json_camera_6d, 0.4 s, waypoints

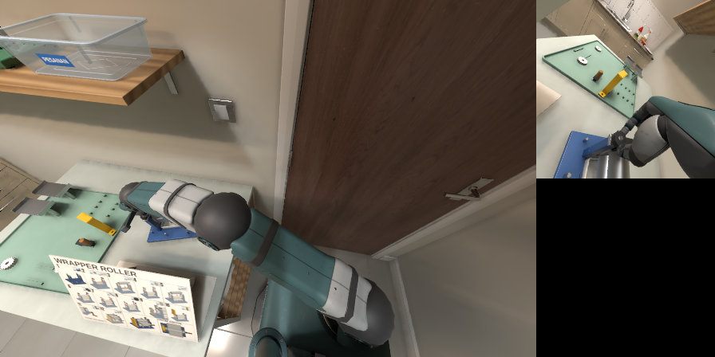R -487 143 697, 1 57 82, -93 -30 21, 5, tips 7 33 123, 15 62 125, 7 43 65. Base. Camera 803, 0 -60 -80
{"arm": {"position": [-0.487, 0.143, 0.697], "rotation": [-0.368, 0.767, -0.525, -0.930, -0.300, 0.213], "gripper": 0.005, "thumb": [0.007, 0.033, 0.123], "index": [0.015, 0.062, 0.125], "middle": [0.007, 0.043, 0.065]}, "base": [0.000, 0.000, 0.000]}

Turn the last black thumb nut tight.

{"arm": {"position": [-0.484, 0.142, 0.697], "rotation": [-0.521, 0.630, -0.576, -0.852, -0.420, 0.312], "gripper": 0.000, "thumb": [0.022, 0.045, 0.119], "index": [0.017, 0.050, 0.120], "middle": [0.007, 0.044, 0.063]}, "base": [0.000, 0.000, -0.001]}
